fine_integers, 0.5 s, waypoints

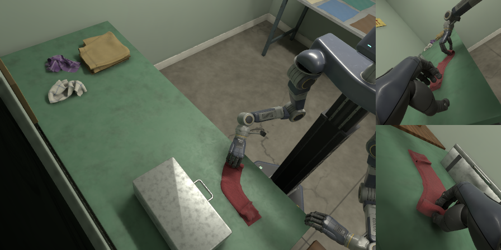R 393 -142 831, 21 19 -96, 72 63 28, 2, tips 15 41 123, 20 58 125, 4 57 125, -13 53 121, -28 54 109. L 330 276 923, 10 -46 -88, -18 86 -47, 45, tips 15 -17 124, 21 -77 125, 4 -77 125, -13 -77 121, -28 -79 109. Base. Camera 1059 201 2041, -39 -45 -80, -83 55 10
39268,-14201,83111,12413,27332,3913,158,1541,4105,12277,2044,5789,12513,440,5735,12485,-1269,5255,12128,-2755,5422,10937,33048,27553,92260,-3059,29849,-7491,4539,1486,-1668,12410,2091,-7720,12540,392,-7694,12511,-1287,-7731,12128,-2779,-7935,10941,0,0,0

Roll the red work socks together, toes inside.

39748,-13790,83745,12862,28888,-886,0,1661,4928,11993,2005,4990,12220,412,5486,12369,-1265,5264,12159,-2747,5419,10938,33068,27554,92254,-3059,29849,-7494,4524,1497,-1643,12411,2088,-7710,12540,395,-7705,12512,-1284,-7745,12130,-2774,-7952,10939,0,-3,0
